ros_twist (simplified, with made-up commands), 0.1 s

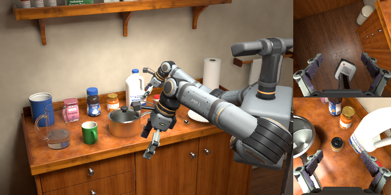R 730 -459 144, 63 3 -78, 19 -98 11, 106. L 388 330 324, 41 15 -90, 46 -89 6, 106. Camera 4 1212 925, 36 -84 -40, -92 -39 -1

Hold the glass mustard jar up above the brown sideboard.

right_twist: {linear: {x: 0.028, y: 0.045, z: -0.025}, angular: {x: 0.25, y: 0.08, z: -0.26}}
right_gripper: {position: 0.106}
left_twist: {linear: {x: 0.000, y: 0.000, z: 0.000}, angular: {x: 0.00, y: 0.00, z: 0.00}}
left_gripper: {position: 0.106}
